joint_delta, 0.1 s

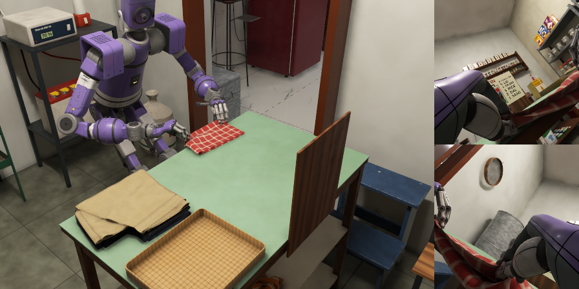R joints 21 40 -21 121 114 0 -83, 476 -94 825, 67 47 -57, 47 33 82, 0, tips 16 40 126, 22 52 126, 7 51 127, -12 45 119. L joints 23 39 -20 117 -37 3 69, 495 110 817, 68 -46 -57, -47 33 -82, 0, tips 17 -39 126, 22 -54 126, 8 -53 127, -12 -43 120. Torso joints 348. Base. Camera 1597 -1145 1766, -56 63 -54, 75 66 -2

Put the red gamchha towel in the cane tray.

R519512487495505511509500t504542479i496476489m498486492r500500500 L501504499503502497502500t503461479i497523489m497515492r500501499 B500500500
